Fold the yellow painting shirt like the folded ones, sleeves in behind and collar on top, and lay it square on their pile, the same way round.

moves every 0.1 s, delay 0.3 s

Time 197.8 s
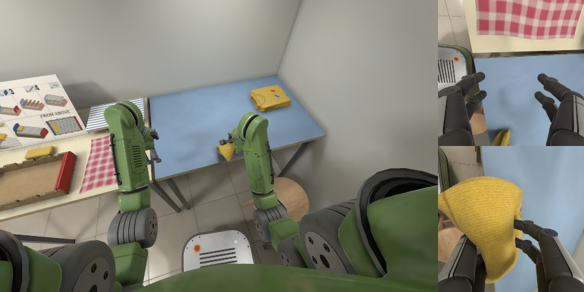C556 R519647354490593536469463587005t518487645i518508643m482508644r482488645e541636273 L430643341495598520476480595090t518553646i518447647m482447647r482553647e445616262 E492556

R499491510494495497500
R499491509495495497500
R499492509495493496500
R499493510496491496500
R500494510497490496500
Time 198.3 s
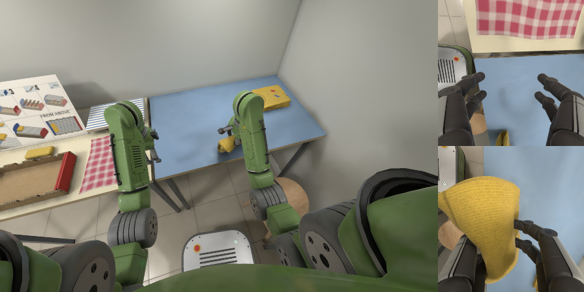C556 R518643360494597523459476588005t518486645i518507643m482508643r482488645e539626284 L430643341495598520476480595090t518553646i518447647m482447647r482553647e445616261 E492556

R500494510497488495500
R500493510497487494500
R501494509498486494500
R501494509498485494500
R501495509497484494500
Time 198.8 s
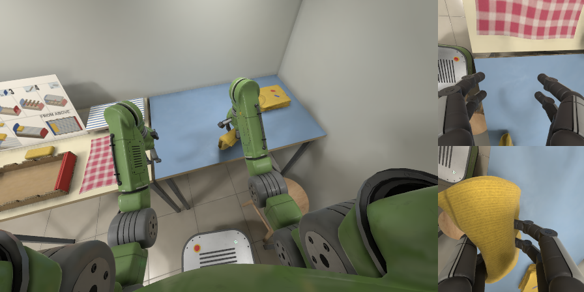C556 R518640365499599516441487580005t519486645i518507643m482508643r482488645e536617291 L430643341495598520476480595090t518553646i518447647m482447647r482553647e445616261 E492556

R501494510497484494500
R502495509498484494500
R502495508498485493500
R502496507497486493500
R503495508497486493500
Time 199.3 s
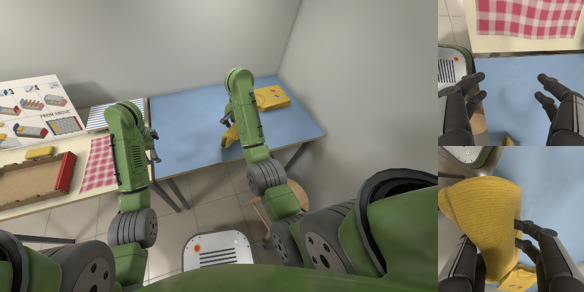C556 R519638371506599511420498560005t519486645i518507643m482508643r482488645e534609297 L430643341495598520476480595090t518553646i518447647m482447647r482553647e445616261 E492556

R504495507497485493500
R505495507496484493500
R505496507496484492500
R506497507496484492500
R506497507497484492500
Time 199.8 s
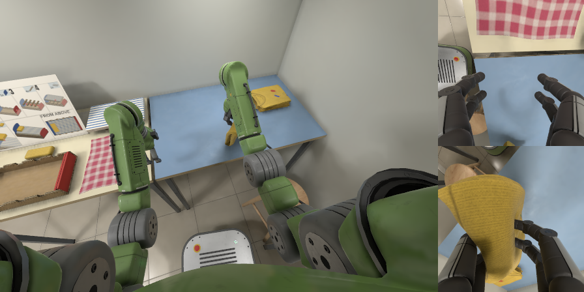C556 R521636375516598508408512537005t519486645i518507643m482508643r482488645e532602301 L430643341495598520476480595090t518553646i518447647m482447647r482553647e445616261 E492556

R507496507497484491500
R508496507497485491500
R508497506497486491500
R508496506498488491500
R508497505498489491500
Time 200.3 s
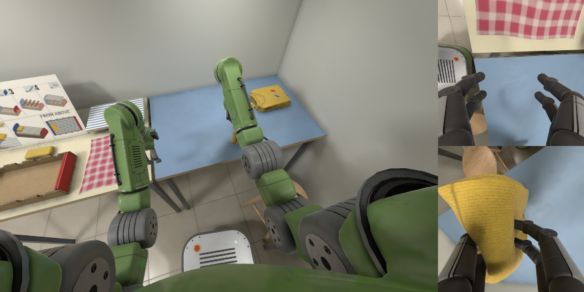C556 R524634379528596507404528509005t519486645i518507643m482508643r482488645e530597304 L430643341495598520476480595090t518553646i518447647m482447647r482553647e445616261 E492556

R508496505499491491500
R508497504500493490500
R508497504501494490500
R508497504501494491500
R508497504501495491500
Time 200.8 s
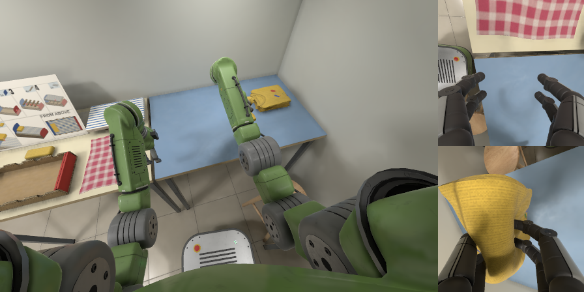C556 R529633383542590511410543491004t519486645i518507643m482508643r482488645e528595305 L430643341495598520476480595090t518553646i518447647m482447647r482553647e445616261 E492556

R508497504500495491500
R508497503500496491500r500534479
R508497503500496492500
R507498502500497493500
R507498502500497493500
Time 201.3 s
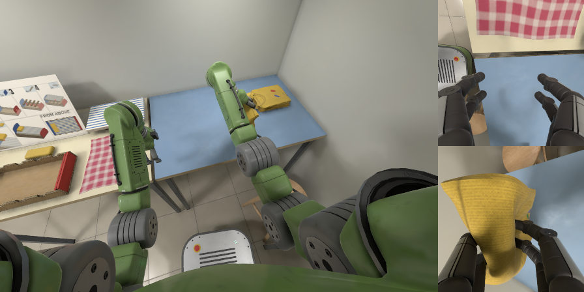C556 R533632385555582515419557484004t519486645i518507643m482507643r482488645e526596305 L430643341495598520476480595090t518553646i518447647m482447647r482553647e445616261 E492556

R506498501500497494500
R505498501500498495500r500535479
R504498500500499497500
R503499500500499498500
hold
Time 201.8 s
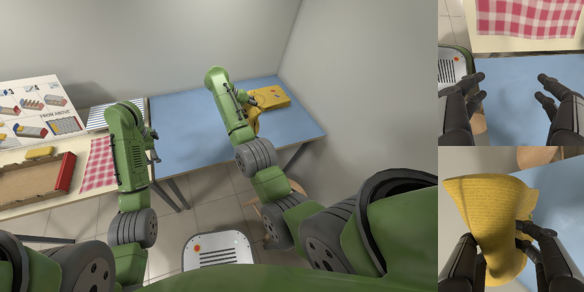C556 R537631387563576518427565480004t519486645i518507643m482507643r482488645e526597305 L430643341495598520476480595090t518553646i518447647m482447647r482553647e445616261 E492556

R501499499m500471482
hold
hold
hold
hold
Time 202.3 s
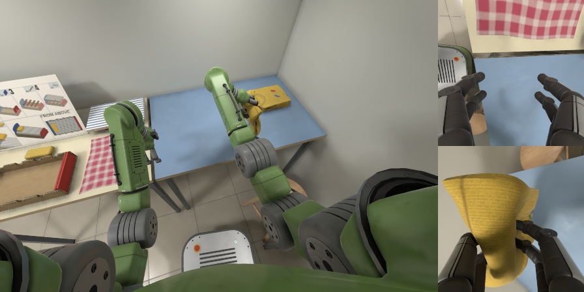C556 R537631387564575518428566479004t519486645i518507643m482507643r482488646e526597305 L430643341495598520476480595090t518553646i518447647m482447647r482553647e445616261 E492556

R501499499
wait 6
B502500500
B508500500
B519500500
B529500500
B539500500
B545500500
R500501501500500499500 B550500500
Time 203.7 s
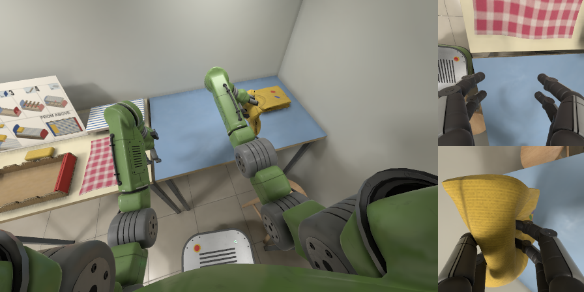C556 R537630388564575519428567480004t519486645i518507643m482507643r482488646e525598309 L429642342495598520476479595090t518553646i518447647m482447647r482553647e445617266 E492556

B552500500
B553500500
B551500500
B547500500
B540500500
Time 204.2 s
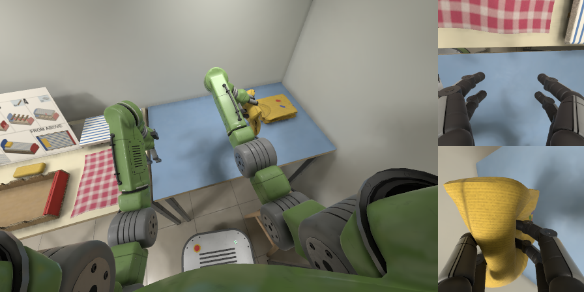C556 R537631387564574519429567480004t519486645i518507643m482507643r482488646e525598308 L430643341495598520476480595090t518553646i518447647m482447647r482553647e445616264 E492556

B532500500
B522500500
B511500500
hold
hold
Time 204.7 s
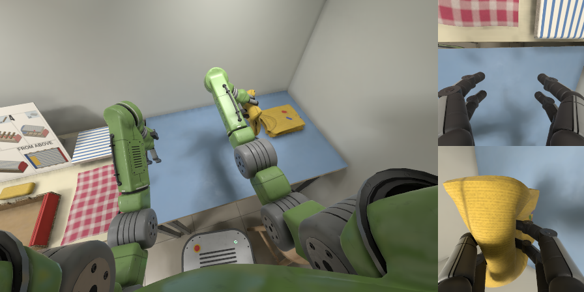C556 R538631386564574518429567479004t519486645i518507643m482507643r482488646e526597304 L430643340495598519476480595090t518553646i518447647m482447647r482553647e446616260 E492556

hold
hold
hold
hold
hold
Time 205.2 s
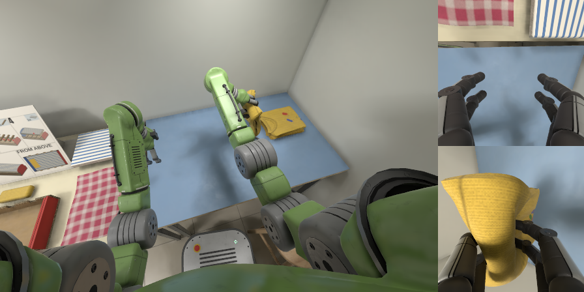C556 R537630387564574519429567480004t519486645i518507643m482507643r482488646e526598306 L430643341495598520476479595090t518553646i518447647m482447647r482553647e445616262 E492556

hold
hold
hold
hold
hold
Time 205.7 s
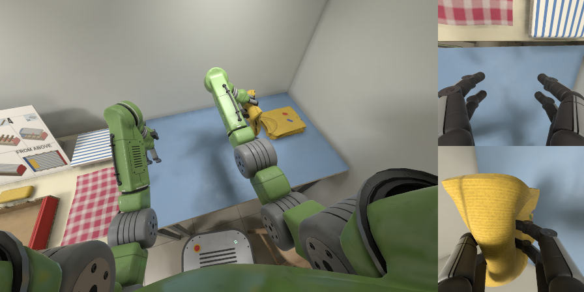C556 R537631387564574519429567480004t519486645i518507643m482507643r482488646e526598305 L430643341495598520476480595090t518553646i518447647m482447647r482553647e445616261 E492556

R503499499
R506498500500500499500
R510496501501499498500
R514495502501499497500
R519495503501499497500
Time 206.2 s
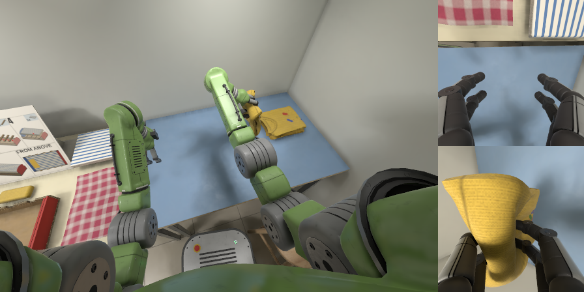C556 R538631387564574519429567480004t519486645i518507643m482507643r482488646e526598305 L430643341495598520476480595090t518553646i518447647m482447647r482553647e446616261 E492556

R523495504501499496500
R527494505501499496500
R530493506501499495500
R532495506501499495500
R533496506502499495500
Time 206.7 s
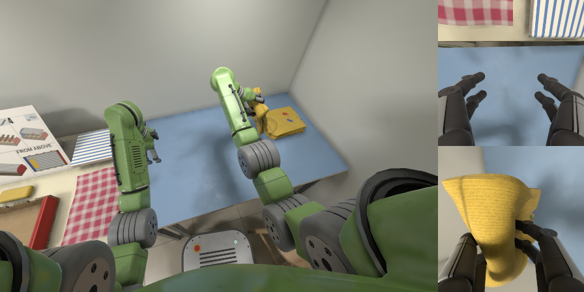C556 R547628390568570521433571480004t519486645i518507643m482507643r482488646e530599305 L430643341495598520476480595090t518553646i518447647m482447647r482553647e445616261 E492556

R533497507502499496500
R533498507501499496500
R534500508501500496500
R534500509502500496500
R533500509502499496500
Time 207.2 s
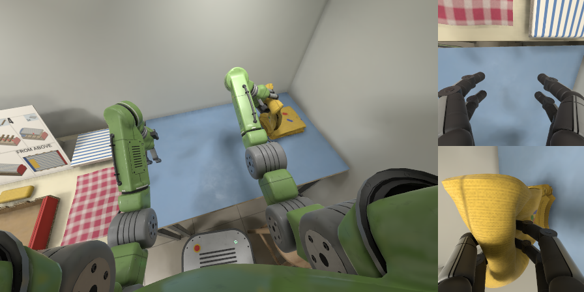C556 R564626394573565523438576481004t519486645i518506642m482507643r482488646e536602306 L430643341495598520476480595090t518553646i518447647m482447647r482553647e445616261 E492556

R533500509501499496500
R533501509501500496500
R534500510501500497500
R533501510501499497500
R533501510501499497500
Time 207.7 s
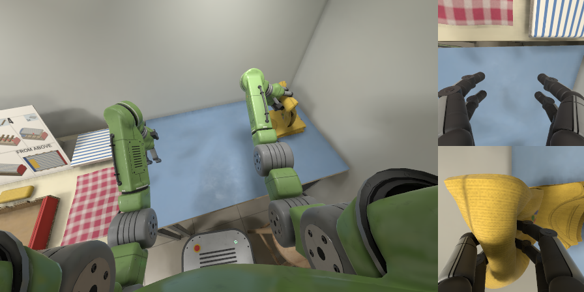C556 R582627399577559524444581482004t519486645i518506642m482506643r482488646e542604309 L430643341495598520476480595090t518553646i518447647m482447647r482553647e445616261 E492556

R531503509501500497500
R530503508
R526504507501499498500e511496507
R523504506501499498500
R520504504
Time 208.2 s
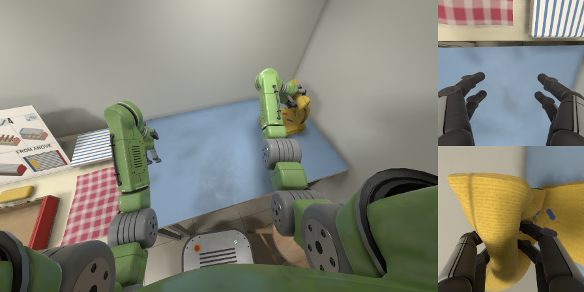C556 R599628405580555525447583483004t519486645i518506642m482506643r482488646e549603313 L430643341495598520476480595090t518553646i518447647m482447647r482553647e445616261 E492556

R516503504
R511502502
R506500501501500499500
R502501499
hold
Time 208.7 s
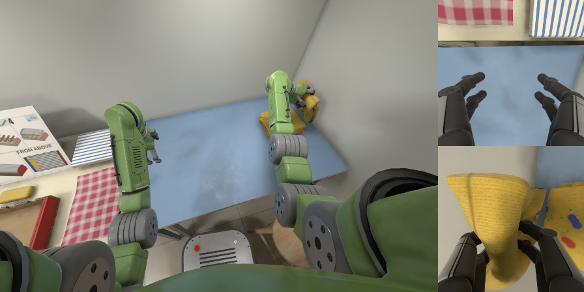C556 R610631408580554525449584483004t519486645i518506642m482506643r482488646e553602315 L430643341495598520476480595090t518553646i518447647m482447647r482553647e445617261 E492556

R498501498
R497502498
R496504498
R495505498
R495506497
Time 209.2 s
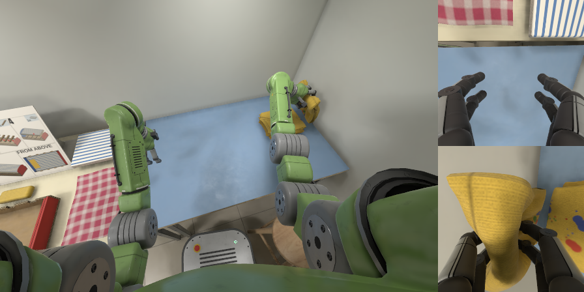C556 R610632409581553526449585484004t519486645i518506642m482506643r482488646e553603315 L430643341495598520476480595090t518553646i518447647m482447647r482553647e445617261 E492556

R494507497500500501500
R494507497
R493507497499500501500
R493508496499499501500
R493507496499499502500
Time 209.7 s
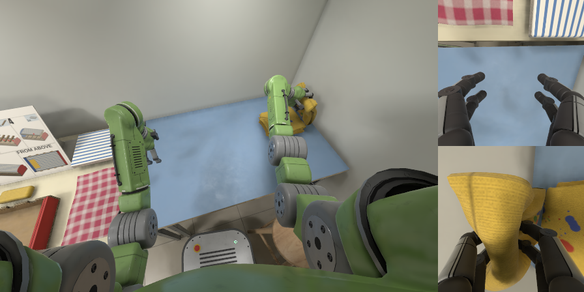C556 R608636408580554526449584484004t519486645i518506642m482506643r482488646e552604314 L430643341495598520476480595090t518553646i518447647m482447647r482553647e445617261 E492556

R493507496499500502500
R492506497500500502500
R491507497499500502500
R491506496499500502500
R491506496499500503500
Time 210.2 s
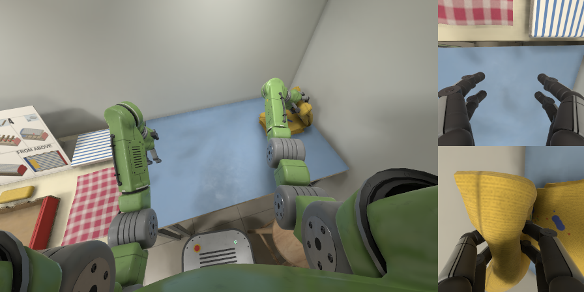C556 R604640407579557525446582483004t519486645i518506642m482506643r482488646e551606313 L430643341495598520476480595090t518553646i518447647m482447647r482553647e445617261 E492556

R491507496499500504500
R492506497499500504500
R492506496499500503500
R492507496499500503500
R492507496499500504500
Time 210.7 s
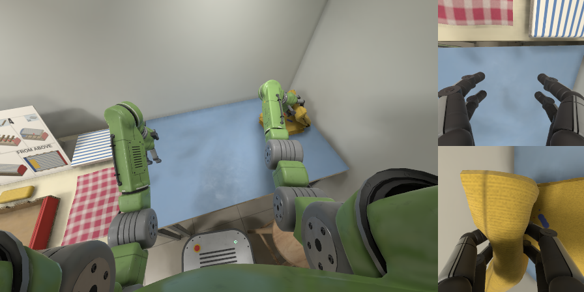C556 R600644405575561524442579481004t519486645i518506642m482506643r482488646e550607313 L430643341495598520476480595090t518553646i518447647m482447647r482553647e445617261 E492556

R492506497498500505500
R492506497498500505500
R492506496498500506500
R493507496498499507500
R494507497498499507500
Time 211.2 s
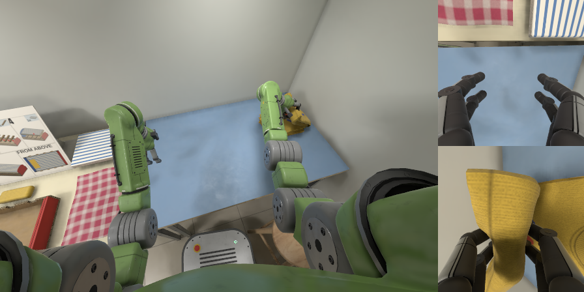C556 R596649404571567522436574480004t519486645i518506642m482506643r482488646e549607313 L430643341495598520476480595090t518553646i518447647m482447647r482553647e445617261 E492556

R494507497498500507500i500472483
R494507497497500508500
R495507497497500509500
R496506497497500509500
R496505498498500508500
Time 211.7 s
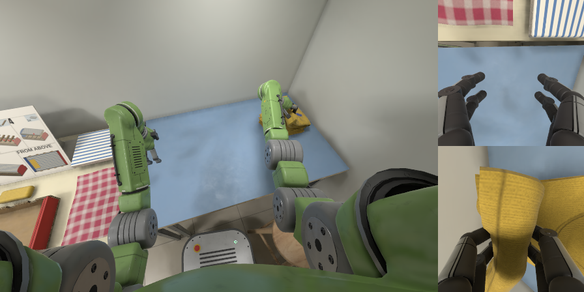C556 R592653403562576520428565477004t519486645i518507643m482507643r482488646e550606313 L430643341495598520476480595090t518553646i518447647m482447647r482553647e445617261 E492556

R497504498498500508500
R498504498498500507500i500471482
R499503498498500505500m500470481
R498502499499500503500
R499502499
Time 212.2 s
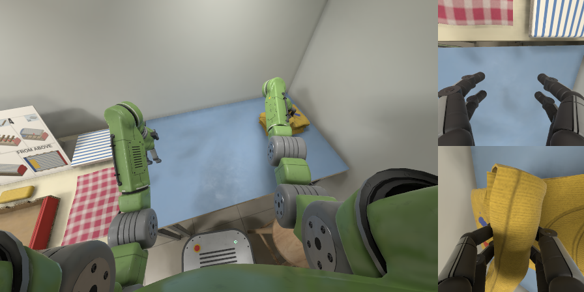C556 R590656402551585516419553475005t519487645i518507643m482507644r482488646e553603315 L430643341495598520476480595090t518553646i518447647m482447647r482553647e445617261 E492556

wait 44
R499501498
R498500498
R497498498
R497498498
R496498498
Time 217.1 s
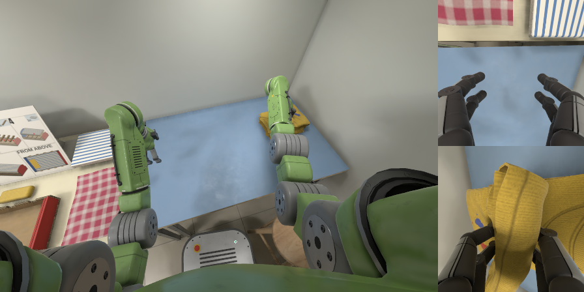C556 R590657402548587515417550474005t519487645i518508644m482507644r482488646e553603316 L430643341495598520476480595090t518553646i518447647m482447647r482553647e445617261 E492556

R495499497500499501500
R495500497
R495501497499500501500
R496501498
R496501498500500502500
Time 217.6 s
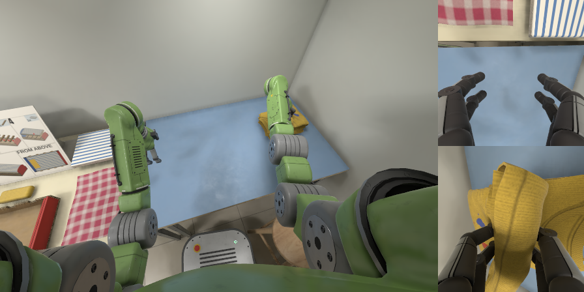C556 R588656401547587515417549473005t519487645i518508644m482507644r482488646e552603314 L430643341495598520476480595090t518553646i518447647m482447647r482553647e445617261 E492556

R496500498499500506500t500517492i500478488m500478488r500526486
R495499497497500510500t500505498i500496498m500496498r500509496
R496499498497500510500t500494501i500510502m500511502r500494500
R498500498498500508500t500496501i500510502m500510502r500494501
R499500498498500507500t500491502i500513502m500513502r500488502
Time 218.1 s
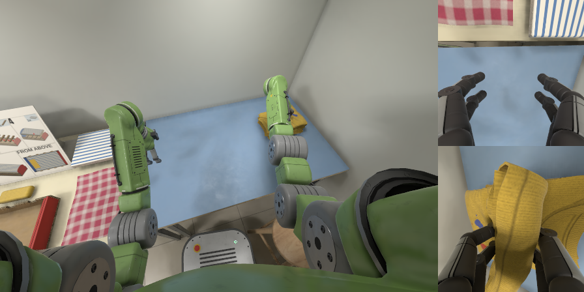C556 R586656401542590514415544473006t519487645i518508644m482508644r482488646e553602316 L430643341495598520476480595090t518553646i518447647m482447647r482553647e445617261 E492556

R500498499498500506500t499492501i500511501r500491501
R500499499499500504500t499493501i500504500m500504500r500496500
hold
Rt500499500m500498499r500502499
R500499499500500500500t500506499i500492498m500491498r500508498
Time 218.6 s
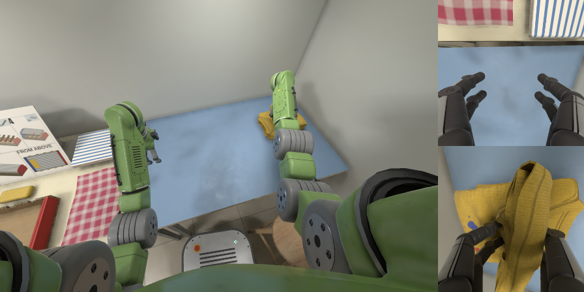C556 R584656400530595510410532471031t518477647i518524647m482523647r482477647e556598318 L430643341495598520476480595090t518553646i518447647m482447647r482553647e445617261 E492556

Rt500512496i500485495m500484495r500515495
Rt500515495i500480493m500480493r500520493
Rt500510497i500488496m500489496r500512496
Rt500504500i500497500m500496500r500505499
Rt500502501i500501502m500499501r500503500
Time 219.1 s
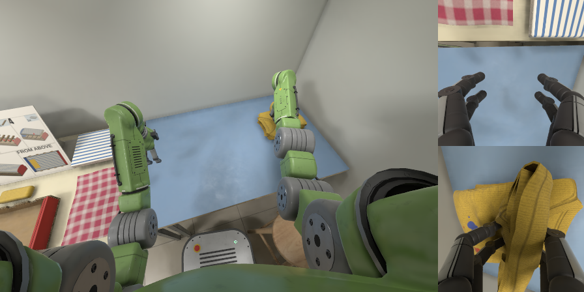C556 R584657400530595509409531471014t518483645i518514643m482512644r482487644e556598318 L430643341495598520476480595090t518553646i518447647m482447647r482553647e445617261 E492556

Rt500501501i500502502m500500501r500501501
hold
Ri500501501m500500501r500501501
Rt501500500
Ri500501500m500500501r500500501
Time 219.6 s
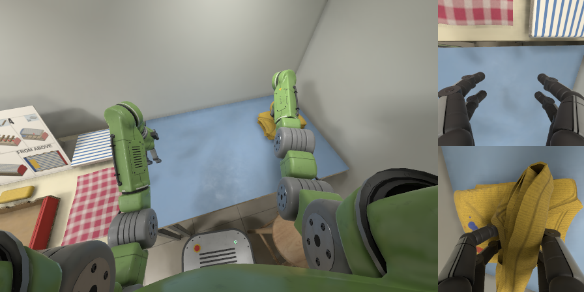C556 R584656400530595509409531471012t518485646i518513645m482512645r482487645e556598318 L430643341495598520476480595090t518553646i518447647m482447647r482553647e445617261 E492556

Ri500501500
hold
Rm500500499
R500500498500500501500m500500499r500499500
R499500498499500504500t500497501i500503501m500503500r500497500
R497500498498500508500m500503501r500496500
R496500498498500507500t500492501i500509501m500509501r500490500
R496500497498500505500t500497500i500503500m500504500r500496500
R495500497499500504500t500493500i500506500m500508500r500493500
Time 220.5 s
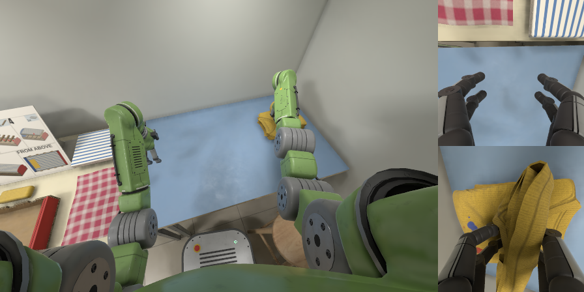C556 R584656400526596508408528471017t519483646i518516646m482515646r482485647e557597319 L430643341495598520476480595090t518553646i518447647m482447647r482553647e445617261 E492556

R495500497499500504500t500496500i500502500m500503500r500497500
R495501497499500503500t500492500i500507500m500507500r500493500
R495500497499500503500t500496500i500503500m500503500r500497500
R494500497499500503500t500491500i500508500m500508500r500491500
R494500497t500495500i500504500m500504500r500494500
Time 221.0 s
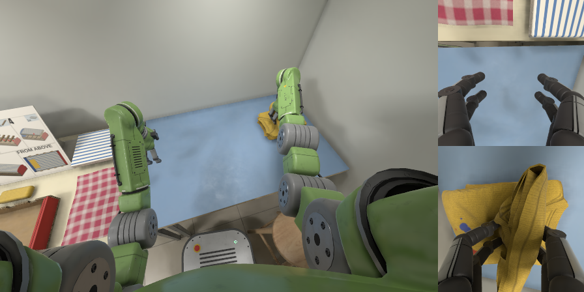C556 R581656399518598506406519470034t519474647i518524647m482524647r482476647e558595319 L430643341495598520476480595090t518553646i518447647m482447647r482553647e445617261 E492556

R494501497500500502500t500491500i500508500m500508500r500489500e499497500 Le500501501
R494500497500500502500t500495500i500504500m500504500r500495500
R494500496500500502500t500491499i500509500m500509500r500491500
R494500497500500502500t500494499i500505500m500505500r500497500
R494500497t500491499i500509500m500509500r500492500
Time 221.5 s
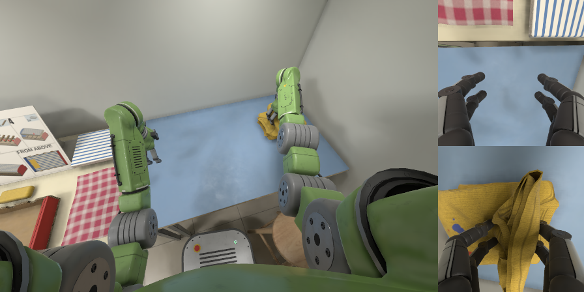C556 R579657399514599505406515470055t519462647i518533647m482533647r482464647e558595319 L430644341495598520476480595090t518553646i518447647m482447647r482553647e445617261 E492556

R494500497499500501500t500494500i500505500m500505500r500495500
R494500497499500501500t500491500i500510500m500509500r500490500
R494500497t500495500i500507499r500493499
R494500497500500501500t500492500i500510500m500511500r500490499
R494500497500500501500t500496501i500505500r500498500
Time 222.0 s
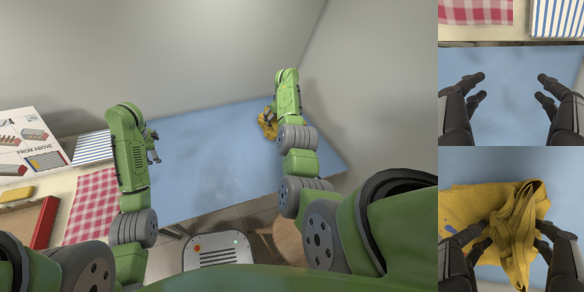C556 R576657398512599504406513470076t518450646i518542647m482542647r482455647e557595319 L430644341495598520476480595090t518553646i518447647m482447647r482553647e445617261 E492556

R495500497500500501500t500493500i500508500m500513499r500496500
R496501497t500489499i500510500m500517498r500492500
Rt500484498i500515500m500522497r500487500
R499500499t500483497i500517499m500514499r500485500
Rt500490500i500511500m500505501r500487500
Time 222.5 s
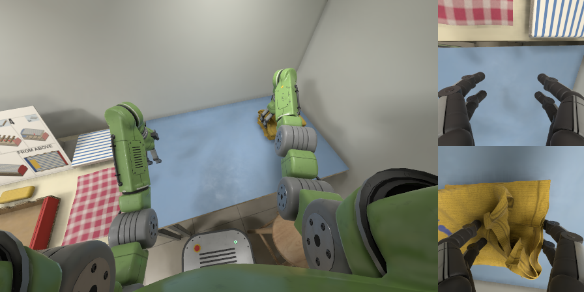C556 R573657397511599504405511470098t518440646i518554647m482557647r482445646e556596317 L430644341495598520476480595090t518553646i518447647m482447647r482553647e445617261 E492556

Rt500496500i500505500r500493500
Rt500502501r500499500
Rt500504502
Rt500504502m500499500
Rt500504502
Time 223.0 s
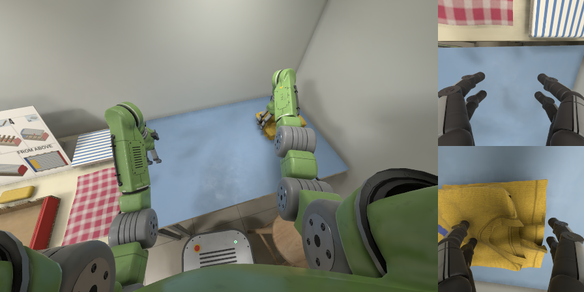C556 R572658396511599503405511470126t518422644i518572647m482573646r482427646e556596317 L430644341495598520476480595090t518553646i518447647m482447647r482553647e445617261 E492556

Rt500504501
Rt500504501
hold
Rt500503501
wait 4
R500496498t500503501
R500493498
R499488499
R499484499501500499500
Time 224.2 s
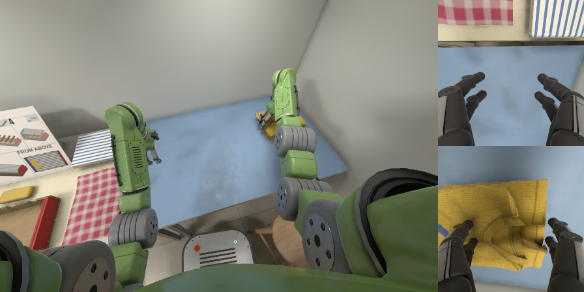C556 R572657396511599503405511470126t518428647i518572647m482572646r482428647e556596317 L430644341495598520476480595090t518553646i518447647m482447647r482553647e445617261 E492556

R499480499501500498500t500499500
R499479498500500498500
R498478498500500498500t500498499
R497478498501500498500
R497479499501500498500
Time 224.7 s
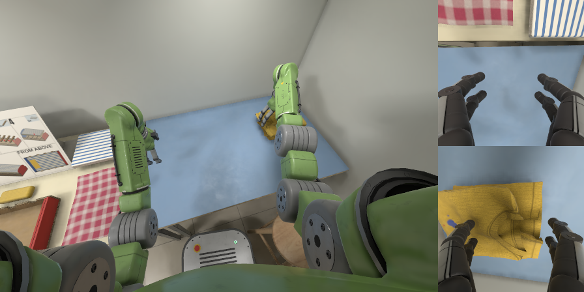C556 R572649396513599504406513470126t518429647i518572647m482572646r482428647e555593317 L430644341495598520476480595090t518553646i518447647m482447647r482553647e445617261 E492556

R497482498500500498500
R497487498
R498491498500500499500
hold
R500498499
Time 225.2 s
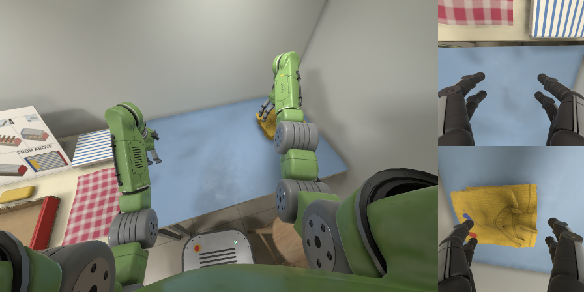C556 R571640396516599505406517470126t518428646i518572647m482572646r482428647e554590317 L430644341495598520476480595090t518553646i518447647m482447647r482553647e445617261 E492556

hold
hold
R500499498500499500500t500502500i500498500m500499500r500502500
R500499499500498500500t500506501i500493502m500492502r500507502
R501499499499496500500t500502500i500499500m500497500r500502500
R502499500499494501500t500504502i500494502m500493502r500507502
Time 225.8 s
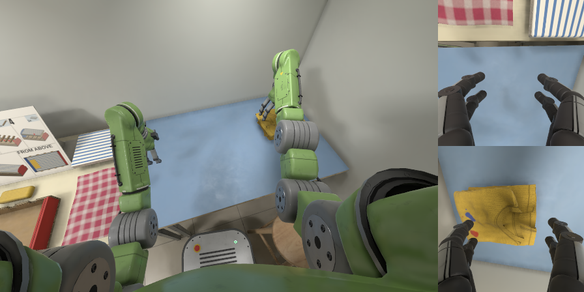C556 R571639396516599505406517470126t518428646i518572647m482572646r482428647e554589316 L430644341495598520476480595090t518553646i518447647m482447647r482553647e445617261 E492556

R503499500499492501500t500513503i500481504m500481504r500520504
R504500500498491501500t500502499i500498499m500499499r500501499
R504500500498489501500t500502500i500497500m500496500r500503500e503501505
R504500500498487501500t500495498i500509497m500508497r500492497e503501505
R504500501498486501500t500500499i500501499m500500499r500500499e504498505
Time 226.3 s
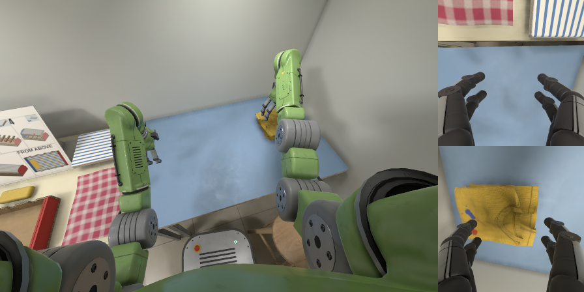C556 R572639396515599505410515460103t518439649i518558650m482557650r482443650e555588317 L430644341495598520476480595090t518553646i518447647m482447647r482553647e445617261 E492556

R505500501498486501500t500509501i500489501m500488501r500512501e504496505
R505502500498485501500t500501500i500500499m500501499r500499499
R505501501498485501500t500499499i500504498m500504498r500497498
R505501501498485501500i500505498r500494498e504498504
R505501501498485501500t500501499i500501499m500501499r500499499e504501504
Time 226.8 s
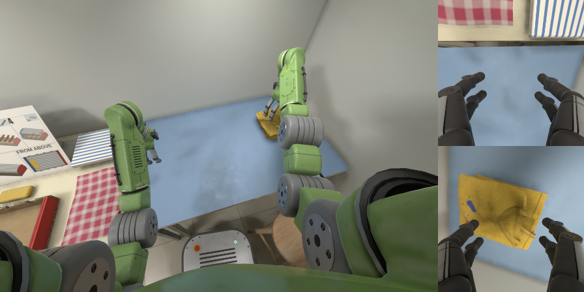C556 R574639397512599504421511439100t518441648i518557649m482555648r482444649e557586319 L430643341495598520476480595090t518553646i518447647m482447647r482553647e445617261 E492556

R505501501498485501500t500504500i500497500m500495500r500504500e504500503
R505501501498485501500t500503500i500498500m500498500r500502500e504497503
R505501500499484501500t500503501i500498501m500497501r500503501e505496503
R505502500499483501500t500507500i500491501m500490501r500509501e505500503 Le500499501
R506502501499482502500t500501500i500500499m500499500r500501500
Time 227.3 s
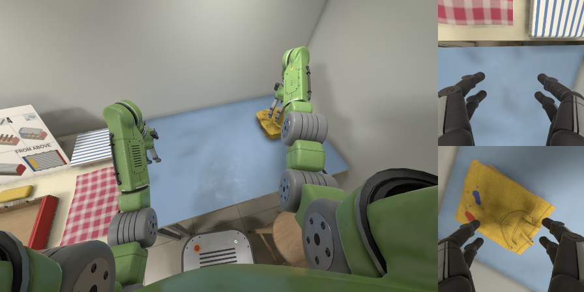C556 R577639399509600503441507420103t518441647i518560647m482558646r482441647e559584321 L430642341495598520476480595090t518553646i518447647m482447647r482553647e445616261 E492556

R506503501499482502500t500506500i500489500m500488500r500512500
R506503502499481502500t500498499i500501499m500503499r500498499
R507503502499480501500t500503500i500493500m500493500r500506500
R506503501499480502500t500499500i500502500m500504500r500496500
R506503501499480502500m500503500r500497500
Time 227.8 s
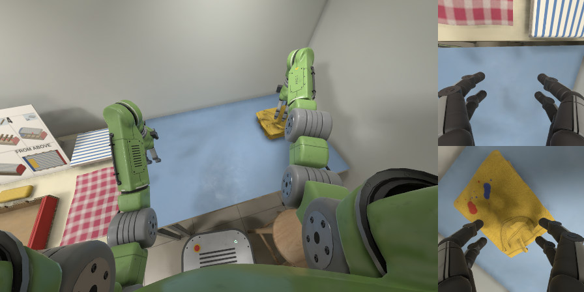C556 R580641400505600502469504405089t518447647i518553647m482550647r482450647e562583323 L429642341495598520476480595090t518553646i518447647m482447647r482553647e445616261 E492556

R506504501499481502500
R506504501499483501500
R505505500499485501500
R503504500500486501500
R502505499500489501500
